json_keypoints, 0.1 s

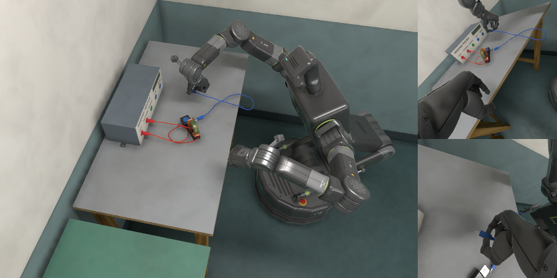R 603 -198 898, 28 1 -96, -80 -55 -25, 2, tips 18 34 106, 19 57 108, 7 45 63, -10 43 56, -22 41 51. L 520 237 941, -9 -6 -99, -54 84 0, 12, tips 15 -28 124, 15 -66 126, 6 -44 74, -10 -40 66, -21 -39 60. Base. Camera 826 852 2056, -16 -55 -82, -96 27 1
{"right": {"points": [569.2, -200.0, 1012.9, 612.1, -192.4, 900.5, 594.7, -204.3, 895.2], "thumb": [18.2, 34.1, 106.4], "index": [18.7, 56.9, 108.2], "middle": [6.7, 44.9, 62.6], "ring": [-9.8, 42.6, 56.0], "little": [-21.7, 41.4, 51.4]}, "left": {"points": [530.1, 244.2, 1060.3, 511.1, 250.5, 940.9, 528.3, 223.4, 941.1], "thumb": [14.7, -27.8, 124.2], "index": [15.0, -66.2, 125.7], "middle": [6.1, -43.7, 74.1], "ring": [-9.6, -39.9, 65.8], "little": [-21.4, -39.0, 59.8]}, "base": [0.0, 0.0, 0.000]}

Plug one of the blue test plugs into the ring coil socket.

{"right": {"points": [565.5, -201.0, 1021.2, 607.2, -182.5, 909.8, 590.2, -191.2, 903.7], "thumb": [20.2, 53.8, 93.7], "index": [22.5, 38.1, 95.2], "middle": [6.7, 44.9, 62.5], "ring": [-10.0, 42.1, 56.2], "little": [-21.0, 40.5, 51.9]}, "left": {"points": [529.9, 244.4, 1060.2, 511.1, 250.7, 940.8, 528.1, 223.8, 941.0], "thumb": [14.8, -27.9, 124.2], "index": [15.1, -65.8, 125.6], "middle": [6.0, -43.8, 74.3], "ring": [-9.7, -39.8, 65.8], "little": [-21.4, -39.5, 59.2]}, "base": [0.0, -0.1, 0.000]}
